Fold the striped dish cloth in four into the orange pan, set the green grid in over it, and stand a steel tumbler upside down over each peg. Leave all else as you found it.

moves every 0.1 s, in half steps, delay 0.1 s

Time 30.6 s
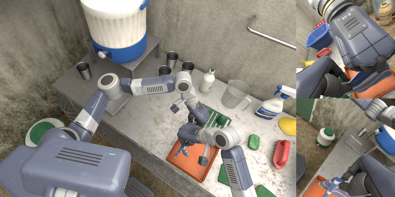C559 R542700317500600500418500557000t515535626i519549625m506545563r490543556l478542551e592681241 L556700337495600493418500557000t516465626i517449625m506455563r490457556l478458551e464667366

hold
hold
hold
hold
R497510499 L497510499
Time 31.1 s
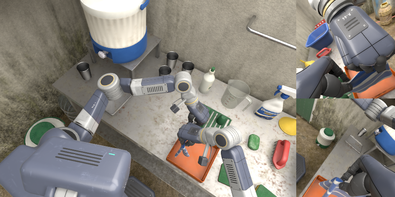C559 R542700317500600500418500557000t515535626i519549625m506545563r490543556l478542551e592681241 L556700337495600493418500557000t516465626i517449625m506455563r490457556l478458551e464667366

R497524499 L497524499
R499544498502498499500 L499542498
R501560495e490538483 L502558496
R510566489e489538469 L512566488499500498500
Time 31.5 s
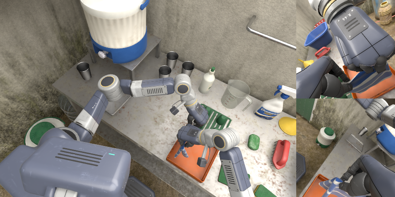C559 R542705317500600500418500557000t515535626i519549625m506545563r490543556l478542551e591685240 L556705337495600493418500557000t516465626i517449625m506455563r490457556l478458551e464670366

R522564482e486538462 L524564481498500497500
R535558472e484538454 L534558475495500491500
R543554467e482534450 L540554469493500488500
R545552466e480530451 L542552468492500486500
